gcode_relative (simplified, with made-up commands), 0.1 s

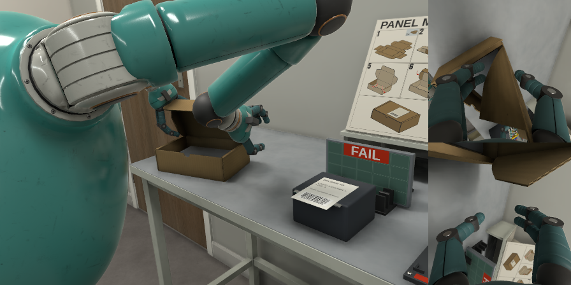R 520 -78 924, 86 19 -47, 42 25 87, 51, tips 0 -35 145, 12 34 146, -12 33 147. L 468 201 917, 43 -12 -90, 88 -16 44, 51, tips 0 35 146, 12 -34 147, -12 -33 146. Base. Camera -133 -675 1192, 61 73 -31, 75 -66 -9

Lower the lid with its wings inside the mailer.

T1 G91 G1 X0.0 Y0.0 Z0.0 A0.0 B0.0 C0.0 S51.3
T2 G91 G1 X-2.7 Y-1.3 Z-5.2 A-4.5 B4.5 C1.4 S50.8
